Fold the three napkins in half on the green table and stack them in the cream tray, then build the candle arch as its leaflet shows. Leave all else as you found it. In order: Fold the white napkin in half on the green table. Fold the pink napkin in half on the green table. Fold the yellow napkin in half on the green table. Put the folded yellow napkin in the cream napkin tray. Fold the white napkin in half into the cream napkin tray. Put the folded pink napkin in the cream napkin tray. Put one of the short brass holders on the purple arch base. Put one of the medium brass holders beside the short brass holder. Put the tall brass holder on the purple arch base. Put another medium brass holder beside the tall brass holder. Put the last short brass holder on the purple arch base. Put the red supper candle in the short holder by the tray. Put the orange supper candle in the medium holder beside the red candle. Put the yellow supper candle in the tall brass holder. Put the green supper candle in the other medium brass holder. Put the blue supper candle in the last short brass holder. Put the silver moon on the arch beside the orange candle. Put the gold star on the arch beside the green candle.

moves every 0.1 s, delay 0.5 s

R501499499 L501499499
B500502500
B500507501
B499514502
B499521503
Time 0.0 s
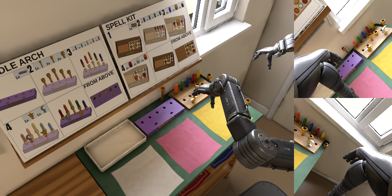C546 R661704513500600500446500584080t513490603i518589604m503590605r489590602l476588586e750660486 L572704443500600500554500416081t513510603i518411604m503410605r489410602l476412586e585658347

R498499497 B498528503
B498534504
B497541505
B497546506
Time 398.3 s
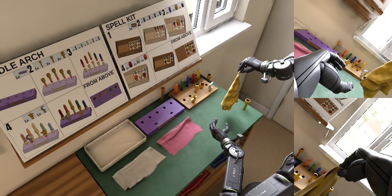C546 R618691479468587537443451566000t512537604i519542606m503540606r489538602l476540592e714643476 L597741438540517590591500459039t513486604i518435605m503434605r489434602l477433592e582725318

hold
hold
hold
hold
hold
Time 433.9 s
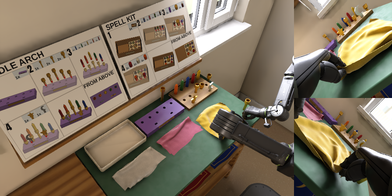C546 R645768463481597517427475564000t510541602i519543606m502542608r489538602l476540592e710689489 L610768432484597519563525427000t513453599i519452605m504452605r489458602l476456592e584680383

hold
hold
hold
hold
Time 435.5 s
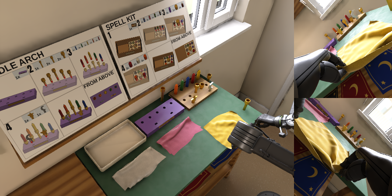C546 R655767452481597517427474564000t510541602i519543606m502542608r489538602l476540592e718689480 L620767421483597519563525427000t513453599i519452605m504452605r489458602l476456592e592679373

R495486506498502498500 L493483507498500498500
R493486507498502498500e502485497 L492484509498500498500
R493487508498503497500 L491485511497500498500e498492487
R491488510497503497500 L490486512497500498500e495499486
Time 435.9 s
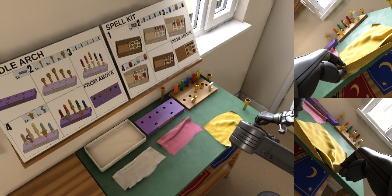C546 R654763453483597515428477566000t510541602i519543606m502542608r489538602l476540592e720685480 L619762422485597517564523426000t513453599i519452605m504452605r489458602l476456592e592674370

R490489511497503497500 L488486514497500498500e492505485
R489490513497503497500 L487488515497500497500e491508486
R489492514497503497500 L486491516497500497500e492511489
R488494515496503496500 L486493517497500497500e492512491
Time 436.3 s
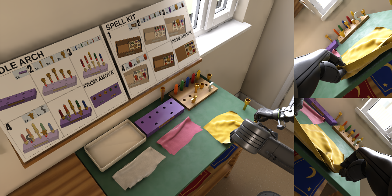C546 R652758455486598513429481568000t510541602i519543606m502542608r489538602l476540592e721679479 L616756425488598515564519426000t513453599i519452605m504452605r489458602l476456592e592668365

R487496515496503496500 L485496517496500497500e493516495
R487498516496503496500 L485497518496500496500e495515499
R487500516496503497500 L485500518496500496500
R487502515496503497500 L485502518496500496500
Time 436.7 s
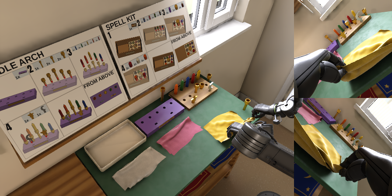C546 R649755459490599510431485571000t510541602i519543606m502542608r489538602l476540592e721676478 L613753429490599511565515425000t513453599i519452605m504452605r489458602l476456592e590669362

R488504515496503497500 L486504518496500496500
R489506514496503496500 L486506517496500497500
R489507514496502496500 L487508516496500497500
R489507513496502497500 L488509514497500497500
